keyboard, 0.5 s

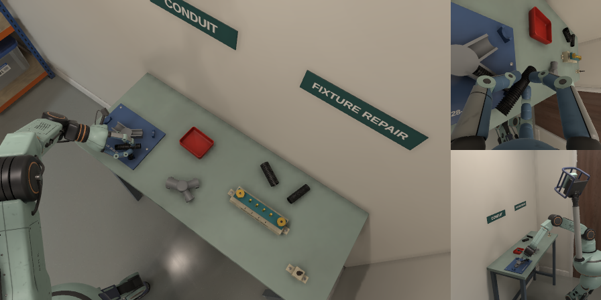R -295 998 468, 81 59 3, 34 -41 -85, 18, tips 0 -18 147, 13 7 145, -16 10 147. Base. Camera 1079, 4 91 42, 100 -5 0

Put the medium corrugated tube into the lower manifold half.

> d23 f5 w42 e1 x15
